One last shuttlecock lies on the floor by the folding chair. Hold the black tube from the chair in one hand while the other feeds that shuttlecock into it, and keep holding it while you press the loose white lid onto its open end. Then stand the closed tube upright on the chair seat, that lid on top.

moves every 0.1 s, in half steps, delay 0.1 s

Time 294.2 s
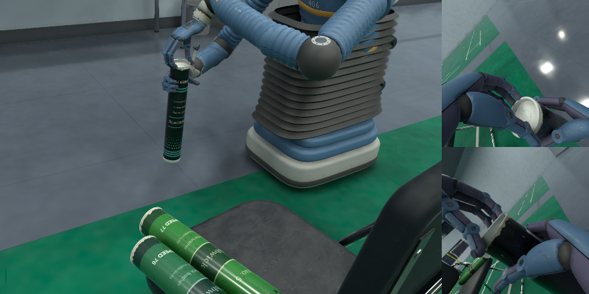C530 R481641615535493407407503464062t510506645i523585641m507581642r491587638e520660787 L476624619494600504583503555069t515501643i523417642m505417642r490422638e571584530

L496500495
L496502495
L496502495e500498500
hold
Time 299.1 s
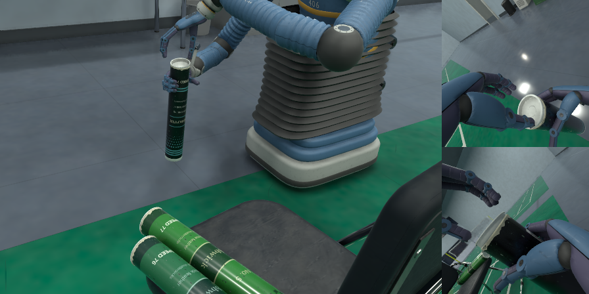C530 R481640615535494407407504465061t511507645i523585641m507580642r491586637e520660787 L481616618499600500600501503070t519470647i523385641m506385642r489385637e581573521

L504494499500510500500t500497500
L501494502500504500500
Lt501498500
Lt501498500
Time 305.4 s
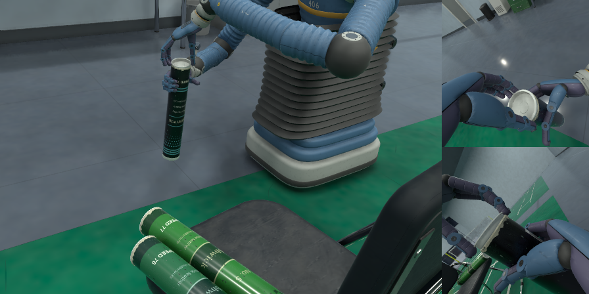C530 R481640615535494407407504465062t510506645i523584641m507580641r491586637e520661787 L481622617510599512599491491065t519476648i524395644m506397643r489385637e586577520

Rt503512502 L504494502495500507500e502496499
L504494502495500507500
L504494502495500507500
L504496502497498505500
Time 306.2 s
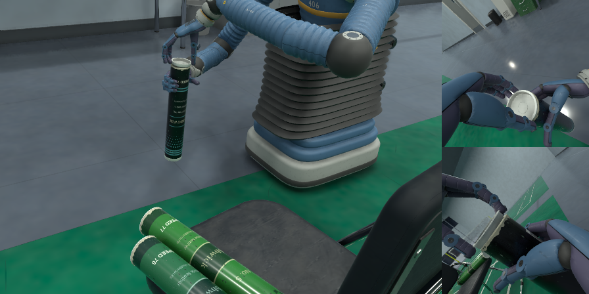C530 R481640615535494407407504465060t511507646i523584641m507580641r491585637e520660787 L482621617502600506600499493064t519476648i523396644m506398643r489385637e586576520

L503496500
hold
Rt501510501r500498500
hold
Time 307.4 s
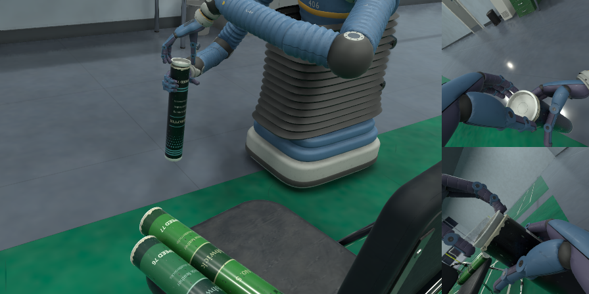C530 R481640615535494407407504465060t511507646i523584641m507580641r491585637e520660787 L481621617503599510600498492064t519477648i523396644m507399643r489385637e587577519

L499498498506500498500
L500498500
L500496500503500497500
hold
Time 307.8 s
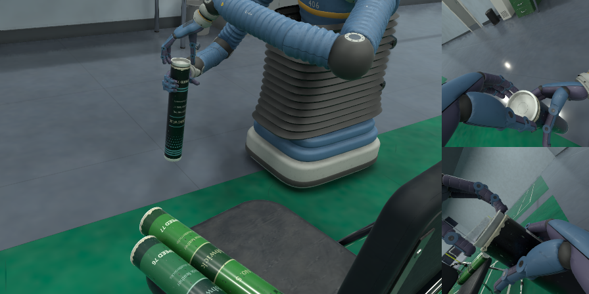C530 R481640615535494407407504465060t510507646i523584641m507580641r491585637e520660787 L481621617505599513600496492064t519477648i523396644m507399643r489385637e587577519

hold
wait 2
L503498500503500500500
L502498499506500500500
L500498500506502500500
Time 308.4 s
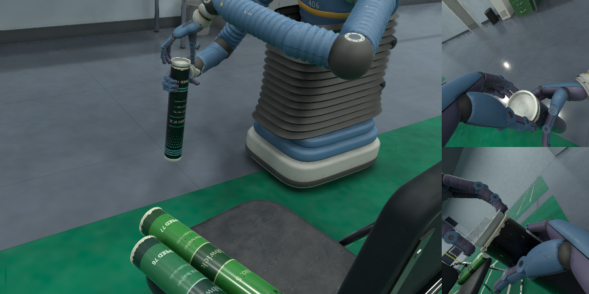C530 R481640615535494407407504465060t510507646i523584641m507580641r491585637e520660787 L481621617506599514600496492064t519477648i523396644m507399643r489385637e588578519

L500496500506502500500
L502496499506500500500
L502498499
L501500502503500500500
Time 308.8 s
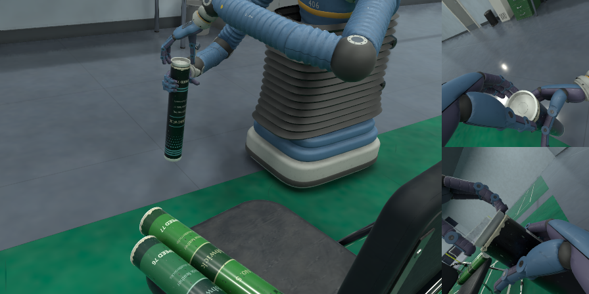C530 R481640615535494407407504465060t510507646i523584641m507580641r491585637e520660787 L481621617505598519600496491064t519477648i523396644m507399643r489385637e589579519

L501500502
hold
L502498499
hold
hold
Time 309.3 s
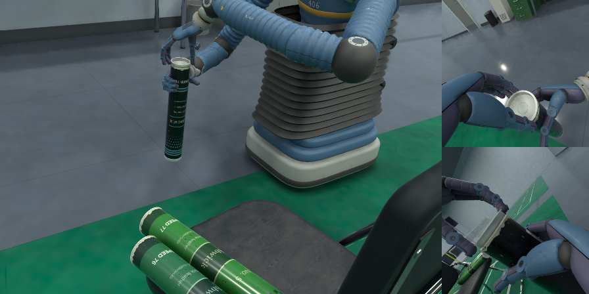C530 R481640615535494407407504465060t510507646i523584641m507580641r491585637e520660787 L481621617505598520600496491064t519477648i523396644m507399643r489385637e590580519

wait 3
Rt502509501r501498500 L503498500
hold
hold
L501500502
hold
hold
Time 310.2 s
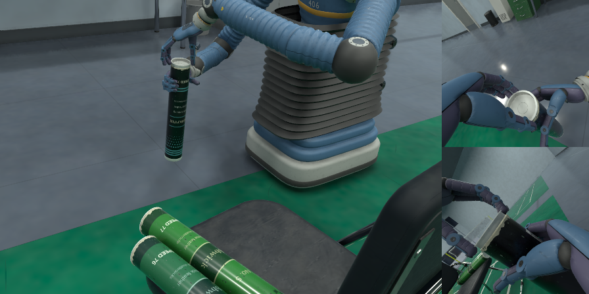C530 R481640615535494407407504465060t511507646i523584641m507580641r492585638e520660787 L481622617505598520600496491064t519477648i523396644m507399643r489385637e590580518

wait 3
L502500499
hold
L501500502
L501500502
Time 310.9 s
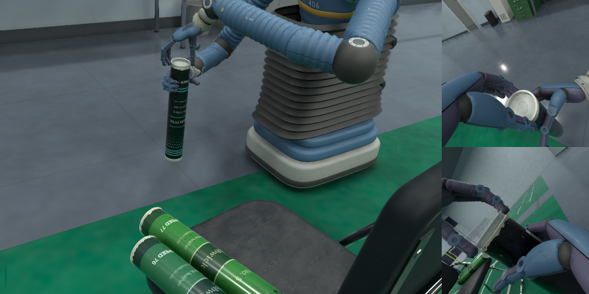C530 R481641615535494407407504465060t511507646i523584641m507580641r492585638e520660787 L481622617505598520600497491064t519476648i523396644m507399643r489385637e590580518

hold
hold
hold
L503500500500504500500
L502500499500508500500
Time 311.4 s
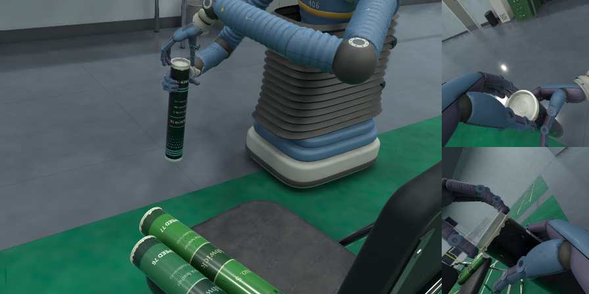C530 R481641615535493407407504465060t511507646i523584641m507580641r492585638e520660787 L481622617505598520600497491064t519476648i523396644m507399643r489385637e590580519

L502500499499510498500
L500500500499510498500e497494500
L500500500500512500500
L500498500500512500500t499496500
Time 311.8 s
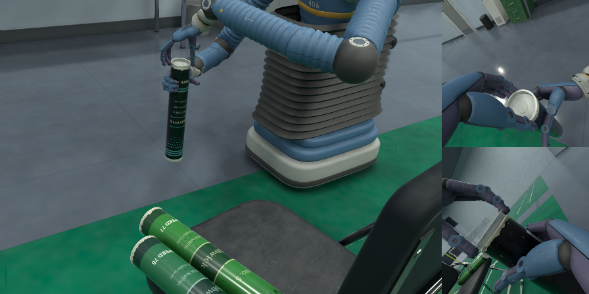C530 R481641615535493407407504465060t510506645i523583641m507580641r492585638e520661787 L481622617506598519599497485064t519476648i523396644m506399643r489385637e590579518

L500500500500512500500
Rm499500500r499498500 L500498500500512500500
L499498498499512498500
L499498498499514498500
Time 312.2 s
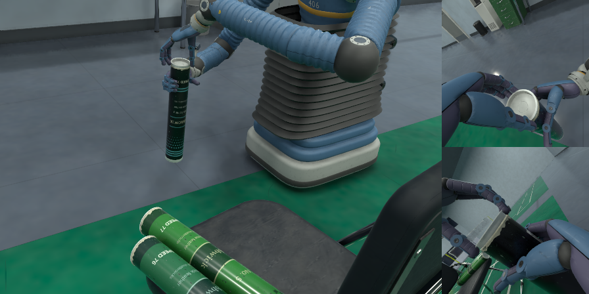C530 R481641615535493406406504465061t510506645i523583641m507580641r491585638e521661787 L481622617507598519597497477064t519476648i523396644m506399643r489385637e591579518

L502498499500514500500
L502498499500512500500
L502498499500512500500
L500498500500514500500
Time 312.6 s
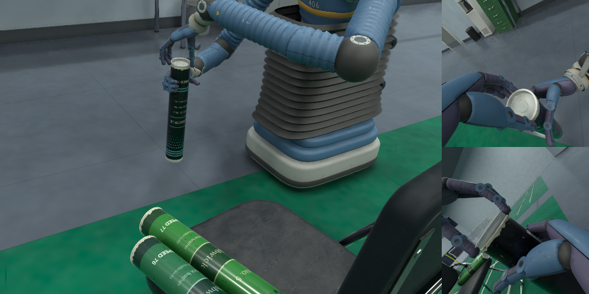C530 R481640615535493406406504465061t510506645i523583641m507580642r491585638e521661787 L481622616509598517595497468064t519476648i523396644m506399643r489385637e591579518

L501498502500514500500
L501498502497512500500
L500498500499512498500
L500498500500514500500
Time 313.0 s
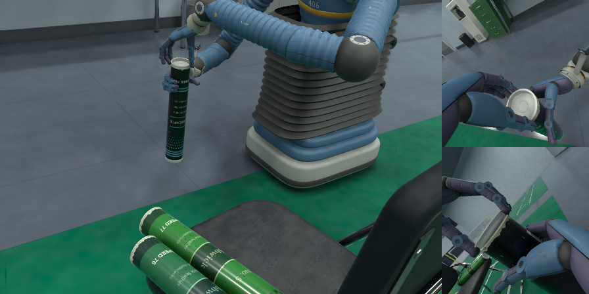C530 R481641615535493406406504465061t510506645i523583641m507580642r491585638e521661787 L480622616509598516592498460064t519476648i523396644m506399643r489385637e590578518

L500500500500514500500e494498502
L500500500499512498500
L500498500499510498500
hold
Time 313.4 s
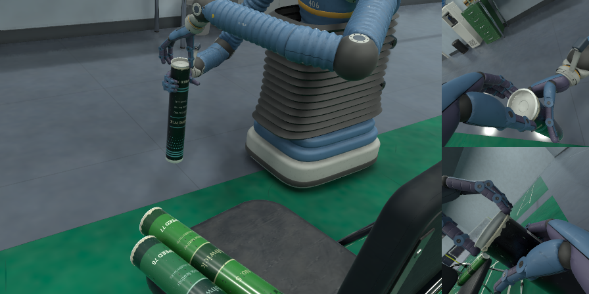C530 R481640615534493406406504465061t510506645i523583641m507580642r491584638e521661787 L480622615511598515588498453064t519476648i523396644m505399643r489385637e589577518

L503498500500504500500
hold
L503498503
hold
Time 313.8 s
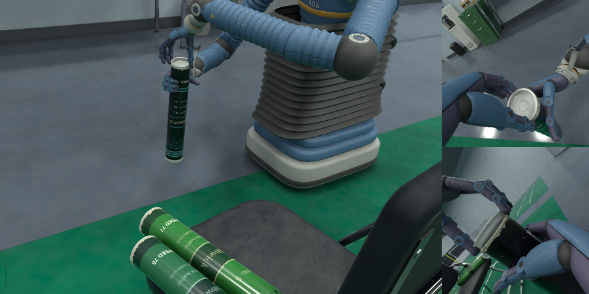C530 R481641615534493406406504465061t510506645i523583641m506580642r491584638e521661787 L480622615511598515587498451064t519476648i523396644m505399643r489385637e590578518

Lt499508500i500495499m500494500
Lt499509500i500494499m499494500
Li500494499m498494500
Li500495499m499494499
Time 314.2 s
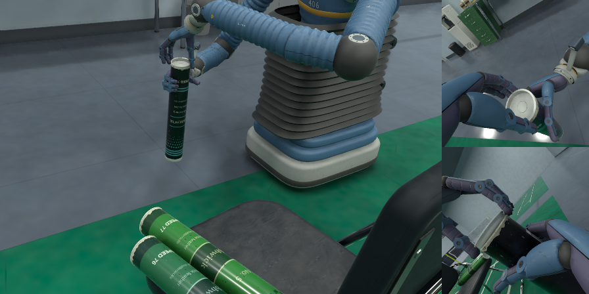C530 R481640615535493407406504465061t511506645i523583641m506580642r491584638e521661787 L480623615511598515587498450074t518482648i523392643m505394643r489385637e589578518

Li500496499m501494499
Li500497499m502495500
Lm501497500
hold
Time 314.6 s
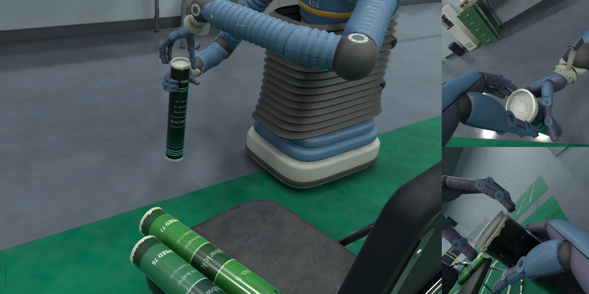C530 R481640615535494407407504465061t511506645i523583641m506580642r491584638e520660787 L480623615511598514587497450083t517485648i524386642m505387642r489385637e589578518

Lm500499500
Ri499489499m501499500
hold
hold
L502496499498498501500
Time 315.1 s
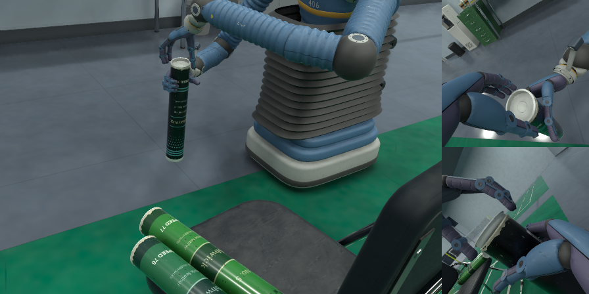C530 R481640615535494407407504465061t511506645i523583641m507580642r491584638e520660787 L480623615511598514587497450085t517485648i524386642m506385643r489385637e589578518

L503496500
L504494502498496501500
Rt500510500 L504492502498492504500
L504492502497492505500
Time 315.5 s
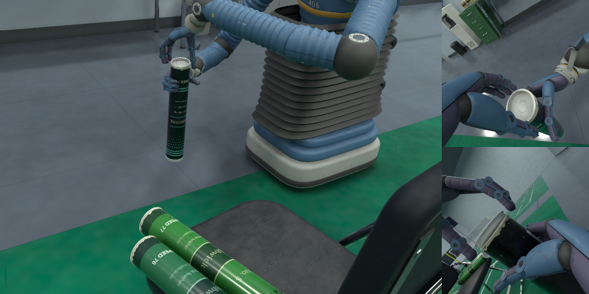C530 R481640615535494407407504465061t511506645i523583641m507580642r491584638e520660787 L480622615510599514588498452085t517485648i524386642m506385643r489385637e590577518

L504492502497492505500
L503494500497494503500
L503494500498496501500
hold
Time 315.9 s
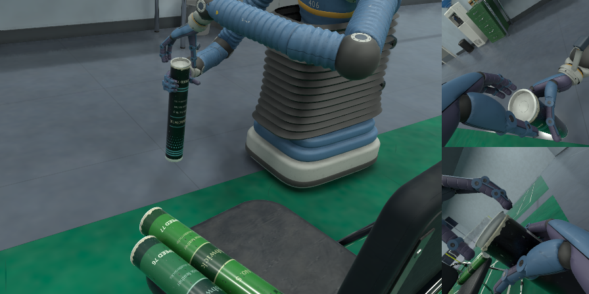C530 R481640615535494407407504465063t510504644i523584641m507580642r491585638e520660787 L481622615506599512590499457085t517485648i523386642m506385643r489385637e591577518

L503496500498498501500
hold
hold
hold
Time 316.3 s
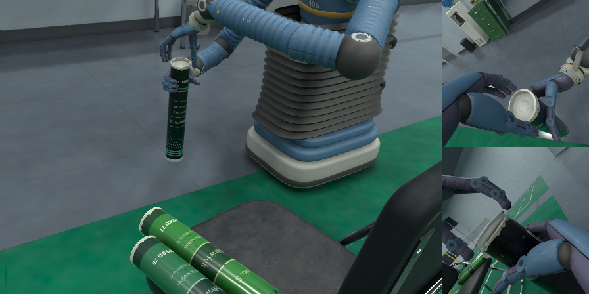C530 R481640615535494407407504465063t510504644i523584641m507580642r491585638e520660787 L481621615506599512591500458085t517485648i523386642m506385643r489385637e591577518

hold
Rt502512502m500500501
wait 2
Rm499498498 Lt501498500i500503501m500503500
hold
